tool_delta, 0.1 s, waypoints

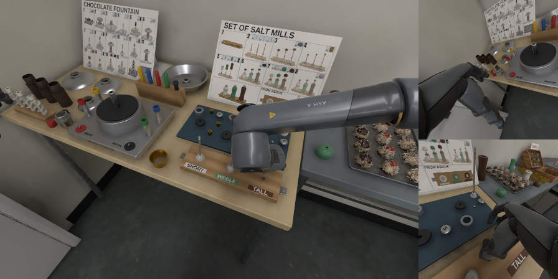R 148 489 345, -16 91 38, 97 8 22, 23, tips 17 19 107, 26 73 109, 6 44 75, -13 41 66. L -452 283 315, -1 100 1, 47 1 -88, 96, tips 17 13 122, 29 -106 123, 6 -107 125, -18 -107 121. Base. Head 0 49. Camera 1391, 0 75 66, 100 0 0

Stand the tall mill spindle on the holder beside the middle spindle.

R520550500500500500501t500500500i500500501m500500500r500500499 L499500500500499500500 B500500500 E497500
